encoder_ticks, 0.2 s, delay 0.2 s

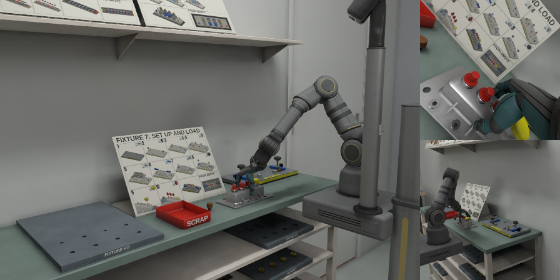R joints 0 28 58 123 -84 50 113, 370 278 35, 0 0 -100, 100 1 0, 50, tips 13 9 105, 18 72 105, 4 72 105. Torso joints 536. Base. Camera -618 1314 463, 75 -65 -16, -66 -75 -1
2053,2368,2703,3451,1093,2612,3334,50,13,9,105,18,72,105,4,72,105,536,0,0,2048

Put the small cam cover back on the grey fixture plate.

2122,2312,2775,3443,1180,2612,3253,35,16,44,95,18,48,101,4,58,103,537,0,0,2048
